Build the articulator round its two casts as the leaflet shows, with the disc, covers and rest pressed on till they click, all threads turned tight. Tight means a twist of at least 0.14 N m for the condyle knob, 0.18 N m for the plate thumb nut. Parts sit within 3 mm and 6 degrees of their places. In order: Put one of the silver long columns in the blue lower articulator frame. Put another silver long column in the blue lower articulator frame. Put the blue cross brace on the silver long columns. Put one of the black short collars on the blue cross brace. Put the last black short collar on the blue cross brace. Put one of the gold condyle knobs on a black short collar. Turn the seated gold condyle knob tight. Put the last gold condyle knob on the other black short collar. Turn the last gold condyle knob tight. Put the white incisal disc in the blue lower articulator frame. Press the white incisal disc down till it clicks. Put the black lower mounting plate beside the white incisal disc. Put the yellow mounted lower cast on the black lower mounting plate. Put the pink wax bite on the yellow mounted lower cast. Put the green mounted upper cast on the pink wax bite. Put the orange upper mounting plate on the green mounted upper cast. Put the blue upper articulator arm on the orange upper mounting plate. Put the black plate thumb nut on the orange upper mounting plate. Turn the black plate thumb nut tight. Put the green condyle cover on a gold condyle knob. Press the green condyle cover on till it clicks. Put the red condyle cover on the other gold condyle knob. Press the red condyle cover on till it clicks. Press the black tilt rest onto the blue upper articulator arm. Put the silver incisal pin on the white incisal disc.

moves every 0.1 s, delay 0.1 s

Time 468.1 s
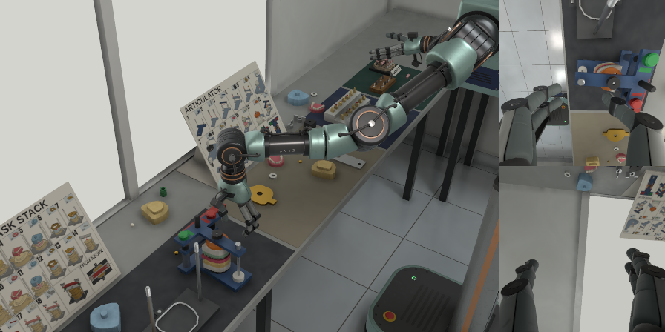C536 R619723729419525554448512416126t500425646i512574647m488574647e734724659 L490751526504600500423503564060t500539645i512462646m488462647e567686535

done
